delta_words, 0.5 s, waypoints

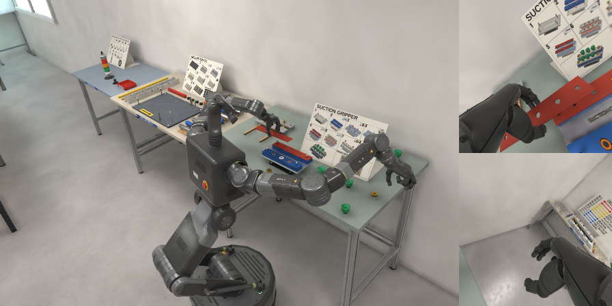R 580 993 1156, 0 100 0, 93 0 -37, 46, tips 15 16 124, 23 77 125, 6 78 126, -10 40 66, -22 39 60. L 135 1076 1785, 0 100 0, -75 0 -66, 41, tips 15 -18 125, 24 -74 126, 6 -73 126, -9 -40 61, -21 -40 56. Base. Camera 2066, -6 55 83, 99 11 0

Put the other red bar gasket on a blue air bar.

R down 1 open 1t500500500r500500499l500500500 L right 21 up 5 near 119 tipaway 0 close 15t501495500i500502500m500503499r499499499l500500499
